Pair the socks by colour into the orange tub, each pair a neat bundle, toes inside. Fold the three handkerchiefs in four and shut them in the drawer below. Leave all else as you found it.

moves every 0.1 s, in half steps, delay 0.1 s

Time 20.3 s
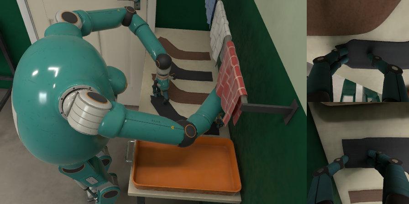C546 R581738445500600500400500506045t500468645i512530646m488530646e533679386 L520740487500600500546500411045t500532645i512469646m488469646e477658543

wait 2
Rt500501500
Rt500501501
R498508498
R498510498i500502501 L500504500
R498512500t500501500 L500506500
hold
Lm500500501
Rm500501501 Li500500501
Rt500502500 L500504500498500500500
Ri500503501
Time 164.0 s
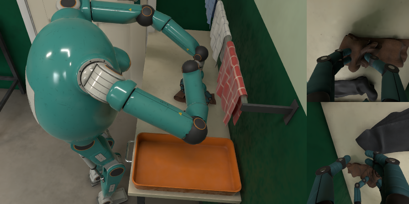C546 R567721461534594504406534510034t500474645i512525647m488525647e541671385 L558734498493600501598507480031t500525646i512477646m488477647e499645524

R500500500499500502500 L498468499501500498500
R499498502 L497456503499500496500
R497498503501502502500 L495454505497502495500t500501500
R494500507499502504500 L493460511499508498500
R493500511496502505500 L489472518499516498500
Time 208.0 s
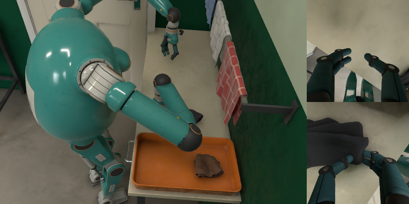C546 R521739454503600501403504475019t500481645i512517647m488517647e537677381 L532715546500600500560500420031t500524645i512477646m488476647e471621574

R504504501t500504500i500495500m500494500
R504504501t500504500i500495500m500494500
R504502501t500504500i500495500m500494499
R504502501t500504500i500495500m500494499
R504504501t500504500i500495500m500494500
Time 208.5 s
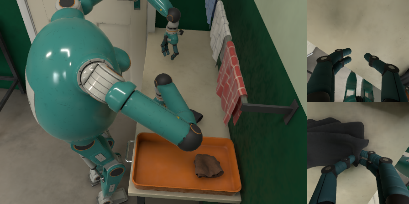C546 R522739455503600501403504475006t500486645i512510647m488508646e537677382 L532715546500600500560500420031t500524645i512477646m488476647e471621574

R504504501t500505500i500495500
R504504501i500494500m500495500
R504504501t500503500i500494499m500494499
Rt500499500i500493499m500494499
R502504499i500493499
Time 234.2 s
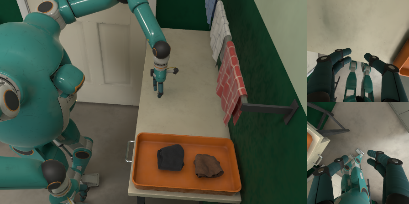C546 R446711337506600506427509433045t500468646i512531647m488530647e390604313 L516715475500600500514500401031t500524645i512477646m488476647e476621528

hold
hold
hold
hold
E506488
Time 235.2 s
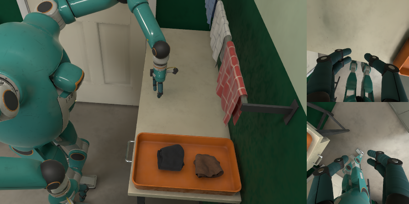C546 R446711336506600506427509433045t500468646i512531647m488530647e390604313 L516715475500600500514500401031t500524645i512477646m488476647e476621528

hold
hold
hold
hold
hold
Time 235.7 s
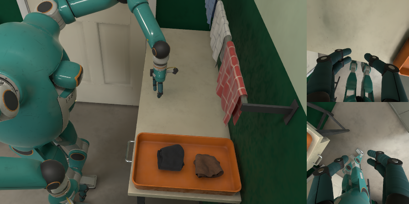C546 R446711336506600506427509433045t500468646i512531647m488530647e390604313 L516715475500600500514500401031t500524645i512477646m488476647e476621528

hold
R533506512509502487500t500504500i500497500m500496500 L512506469488502495500t500501500
R565510522519504475500t500505500i500495500m500495500 L524512438475504489500
R577510524522506473500t500505500i500495500m500495500 L528514428471504490500
R579506523522506473500i500498500m500498500 L528508428469502488500
R577504524520506471500t500508498i500494499m500494499 L528504430471502488500
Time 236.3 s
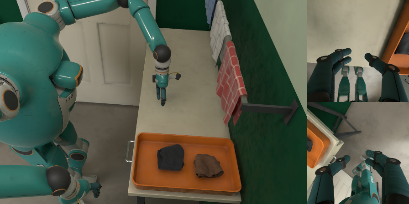C546 R463712342525594521428533438035t500474646i512526647m488526647e392612309 L522717459508598480511479403032t500525645i512477646m488476647e478627526

R575500522520506471500t500503499i500498499m500498499 L526502430471502488500
R573498520518506471500t500507498i500494499m500494499 L526500432471502486500
R573496518518506471500t500497501i500501501m500501501 L526496434471502486500
R571494518518506473500m500502501 L526492438471500486500
R569492516516506473500 L524490438471500486500e503524490
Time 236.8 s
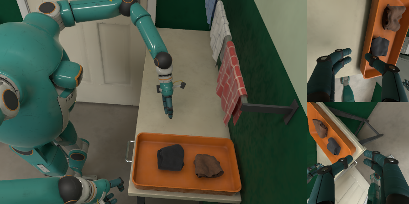C546 R484711348550579535438561451029t500477645i512523647m488523647e396624305 L530716440519587455504453412032t500525645i512477646m488476647e479636523

R569490516516508473500i500501500 L525486440471500486500e503524490
R569488514516508473500 L527484444471498486500e503526490
R565488514515508475500 L525484446471498486500e503528490
R563486512515508475500 L525480450471498486500
R557488511513508475500e524532501 L522478457473496488500
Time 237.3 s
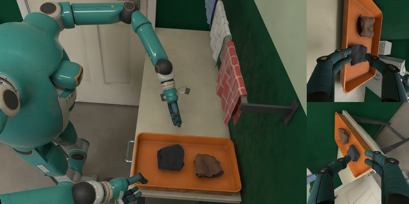C546 R505707353571556542455583467032t500475645i512524647m488524647e402637304 L538711423531566432497429429032t500525645i512477646m488476647e480643520

R551488509511506479500e534512504 L520480463477496487500e502508496
R551486509511508479500e536508506 L522478465477496485500e499518486
R555482509511510477500e532520506 L526470464475494485500e497516482
R555486509511510477500e530534506 L520474463473494486500e502492470
R551490509511510477500 L520480467473494486500e510472459
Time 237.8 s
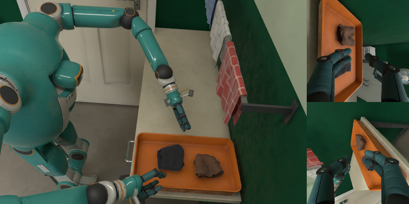C546 R519703356584535541471593479032t500475645i512524647m488524647e411643305 L543704412542544421489415448032t500525645i512477646m488476647e481646515

R551482509511510475500 L526466472473492484500e508474461
R549482509511510477500 L525470481475490485500e502498474
R549480509509510477500 L525464483475490485500e501512482
R545484511509510477500 L521468485475490485500e501522486
R543484512509510479500 L522470491475488483500e499526488
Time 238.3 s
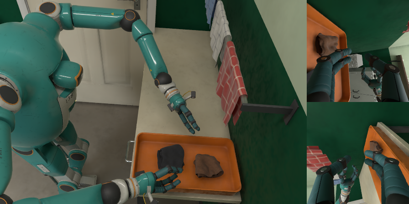C546 R533697359593512536491599490032t500475645i512524647m488524647e419654308 L550694407554517418480408468032t500525645i512477646m488476647e482645508

R541480512509510479500 L522468495475488483500
R539480514507510478500 L520468499475488485500
R535484514507510480500 L518472503477486485500
R533482514507510480500 L516470505477484485500
R531480516507512480500 L515472509477484485500
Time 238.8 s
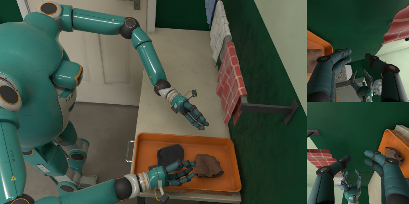C546 R542692362596493528508600496032t500475645i512524647m488524647e427665313 L556685407564493424470406484032t500525645i512477646m488476647e481653506

R529480518505512480500 L515474513477484485500
R527480518505510480500 L513474519477482485500
R525478519505510480500 L511476523477482485500
R523478521505510480500 L509478525477482485500
R519478523505512480500 L508482530479480487500
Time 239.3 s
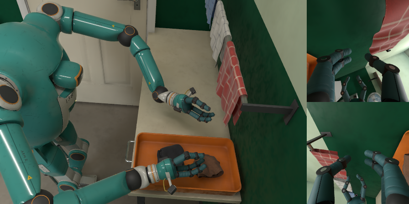C546 R550685367595473518527596499032t500475645i512524647m488524647e434675321 L559678413573468439459409498032t500525645i512477646m488476647e479661503

R517478523505512480500 L506484532479480487500
R515478523505510480500 L504484534479478487500
R511476523505510480500 L502488536481478487500e493522486
R509476525503510480500 L498490540481478487500
R508474528503510480500 L496494542481476487500
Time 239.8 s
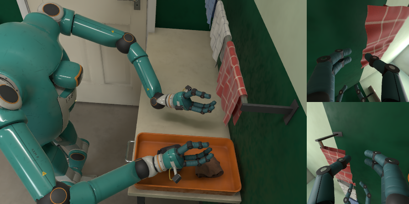C546 R554678374588453506547588499032t500475645i512524647m488524647e441682332 L560673425578448465446416505032t500525645i512477646m488476647e477668501

R504474530505510480500 L495496544481476487500
R502474530505510480500 L491496545481476489500
R498474530503510480500 L489502547481474489500
R496472532503510480500 L485504547483474489500
R495480524503508486500e520504533 L486504537488480493500
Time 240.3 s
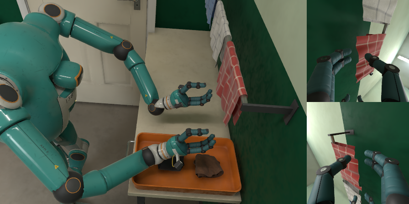C546 R553671382579438497562579497032t500475645i512524647m488524647e447688343 L557673437577437490437422505032t500525645i512477646m488476647e474676497

R497490512502504492500e511498515 L493502518494490496500
hold
hold
hold
hold
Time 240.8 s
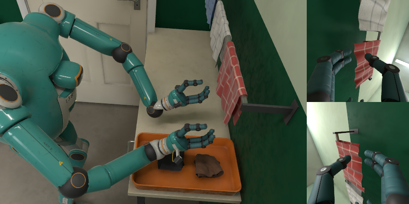C546 R553669383576435496564576496032t500475645i512524647m488524647e449687345 L556673439576436495436423504032t500525645i512477646m488476647e473677497

R504496502 L506496500
R510494501 L512494497
R514490503 L516492497
R516488505 L520490497
R518486505 L522488497
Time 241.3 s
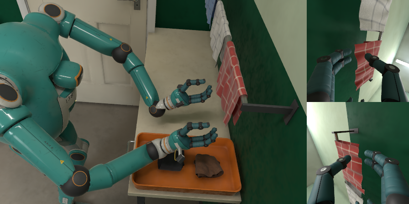C546 R556667384576435496564576496032t500475645i512524647m488524647e450686347 L560671438576435495436424504032t500525645i512477646m488476647e474676494

R518486505 L522488497
R518486505 L520486497
R520486505 L520486495
R522486503 L522486497
R520486503 L522486499
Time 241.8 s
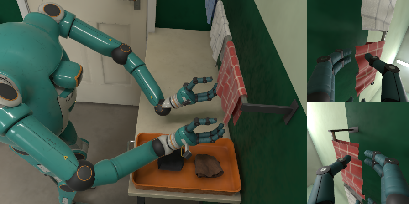C546 R562663385576435496564576496032t500475645i512524647m488524647e454684350 L566667438576435495436424504032t500525645i512477646m488476647e474674489

R514482501 L514484499
R506482502 L504480498
R500480500 L500480500
R500478500 L500480500
R500484500 L500484500
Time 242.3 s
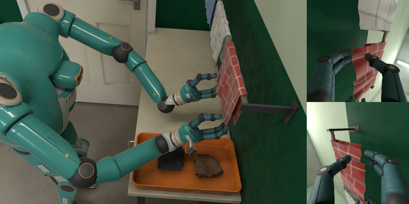C546 R563658385576436496564576496032t500475645i512524647m488524647e455682350 L567662437576436495436423504032t500525645i512477646m488476647e475671490

R500490500 L500488500
R500494500
hold
hold
hold
R500496500t500505500i500495500m500495500 Lt500495500i500504500m500505500
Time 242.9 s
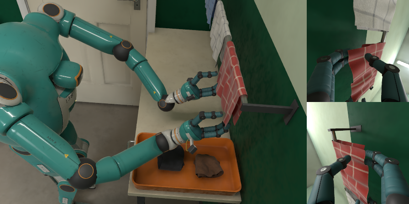C546 R563656386576436496564576496032t500475645i512524647m488524647e455681349 L567661437576436495436423504031t500525645i512477646m488477647e476670491

R500494500
R500494500t500505500i500495500m500495500 Lt500495500i500504500m500505500
Rt500505500i500495500m500495500 Lt500495500i500504500m500505500
Rt500505500i500495500m500495500 Lt500495500i500504500m500505500
Rt500505500i500495500m500495500 Lt500495500i500504500m500505500
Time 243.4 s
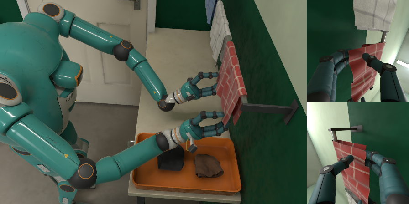C546 R563655386576436496564576496015t500484645i512516647m488516647e456681349 L567661437576436495436423504016t500517645i512483646m488485647e476670491

Rt500505500i500495500m500495500 Lt500495500i500504500m500505500
Rt500505500i500495500m500495500 Lt500495500i500504500m500505500
Rt500505500i500495500m500494500 Lt500495500i500504500m500506500
Rt500505500i500495500m500494500 Lt500495500i500505500m500506500
Rt500505500i500495500m500494500 Lt500495500i500505500m500506500
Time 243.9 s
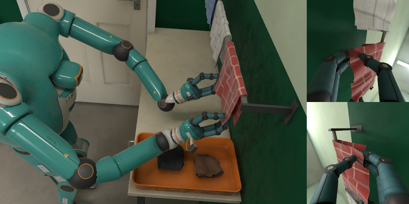C546 R563655386576436496564576496002t500490645i512509647m488509647e456681349 L567661437576436495436423504003t500510645i512488646m488492647e476670491

Rt500505500i500494500m500494500 Lt500495500i500505500m500506500
Rt500505500i500494500m500494500 Lt500495500i500505500m500506500
Rt500505500i500494500m500494500 Lt500494500i500505500m500506499
Rt500505498i500495498m500494498 Li500506500
Rt500515492i500488494m500487493 Lt500498498i500506499m500505498
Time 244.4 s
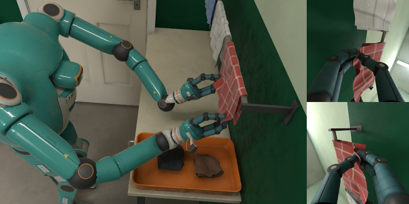C546 R563655386576436496564576496000t500493647i512504648m488504648e456681349 L567661437576436495436423504000t500506647i512493648m488495649e476670491

Rt500523487i500482491m500481490 Lt500492497i500505498m500508497
Rt500525486i500481490m500479489 Lt500483492i500511494m500514493
Rt500524486 Lt500476487i500516491m500519490
Lt500474485i500519490m500521489
Rm500481490 Lm500521489
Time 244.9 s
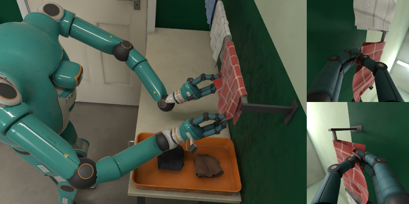C546 R563655386576436496564576496000t500495646i512503647m488502647e456681349 L567661437576436495436423504000t500504646i512495647m488497648e476670491

hold
hold
hold
R500500498500500502500
R494502498500500506500 L494498500500500506500
